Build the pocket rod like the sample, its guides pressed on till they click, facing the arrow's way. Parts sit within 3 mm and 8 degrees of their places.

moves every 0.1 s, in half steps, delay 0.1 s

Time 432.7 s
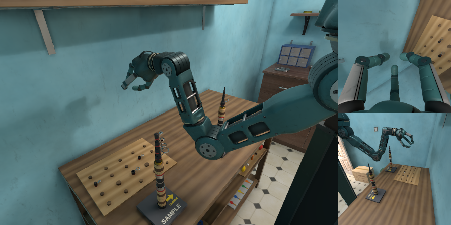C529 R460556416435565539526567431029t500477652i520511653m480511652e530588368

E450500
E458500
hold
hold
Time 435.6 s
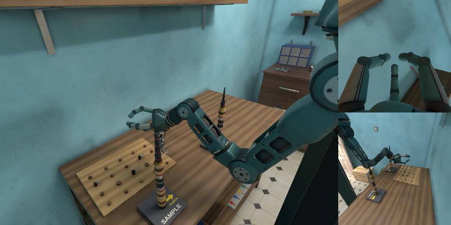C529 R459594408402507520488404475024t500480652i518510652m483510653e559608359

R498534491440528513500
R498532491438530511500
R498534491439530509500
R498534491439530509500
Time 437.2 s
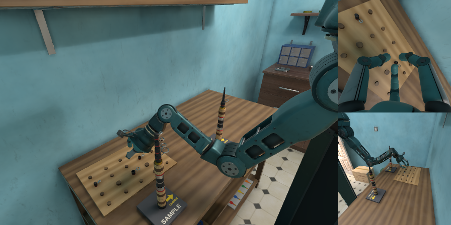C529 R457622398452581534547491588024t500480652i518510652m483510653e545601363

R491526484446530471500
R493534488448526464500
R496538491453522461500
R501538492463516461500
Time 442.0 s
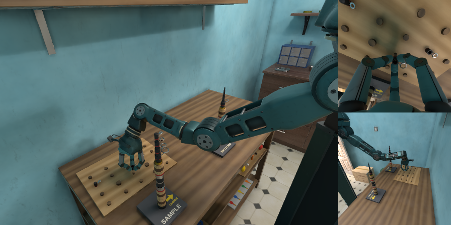C529 R456638392495600496574507567010t500487652i513507652m489506652e529584373

hold
R502482503
R504464509500502500500
R512450519500508500500
R518440527500512500500
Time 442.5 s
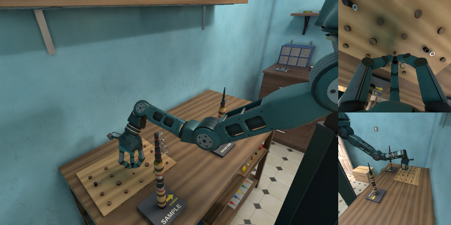C529 R457633393495600496575507566010t500487652i513507652m489506652e530584374

R523430538502516499500
R526424548500520497500
R530422553500522497500
R531420554502522499500
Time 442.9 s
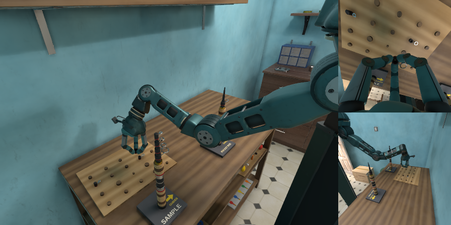C529 R461619401495600497582506557010t500487652i513507652m489506652e531583377

R532420556502522499500
R534422555500522497500
R531426551500520497500
R529430551499520498500
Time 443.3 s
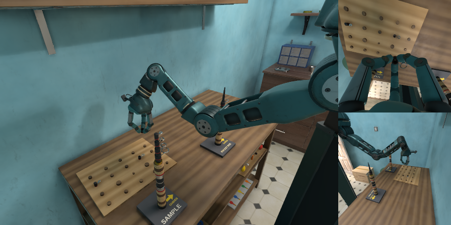C529 R468602413495600498590505543010t500487652i513507652m489506652e531578385

R524440545500516500500
R521448537502512499500
R516460528
R512470519
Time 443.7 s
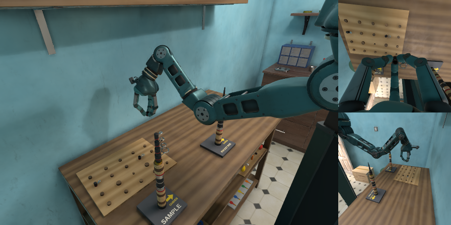C529 R474589423495600499595505531010t500487652i513507652m489506652e532571392

R506484508
hold
R500500500
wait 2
B496500503
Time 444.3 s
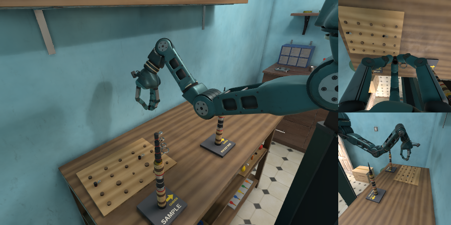C529 R475585425496600499595504531010t500487652i513507652m489506652e532568394

B488500508
B479500513
B470500518
B462499523
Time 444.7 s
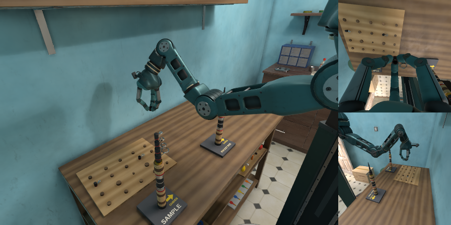C529 R478585424496600499594504533010t500487652i513507652m489506652e535568394

R504498499 B455499529
B449498531
B443498534
R500500500 B438498536
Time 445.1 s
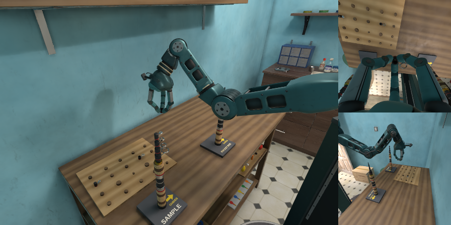C529 R490585418496600499591504540010t500487652i513507652m489506652e550568393

R503498501 B435498538
B432497541
B430497543
Rm516492491 B430497541
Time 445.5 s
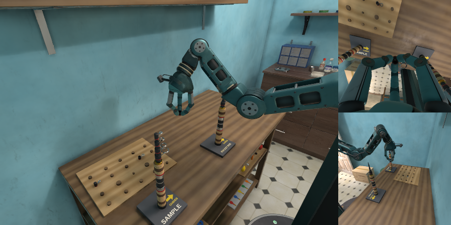C529 R512585411496600498585504552010t500487652i513507652m489506652e577568394

Rm516492491 B431497540
Rm516492491 B433497540
Rm516492491 B435497538
Rm516492491 B438498536
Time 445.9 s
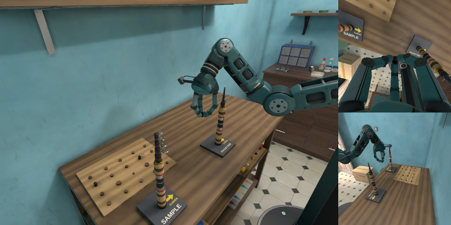C529 R533584407496600498578504563010t500487652i513507652m489506652e600568399

Rm516492491 B443498533
Rm516492491 B450498530
Rm516492490 B456498527
Rm516492490 B463499521
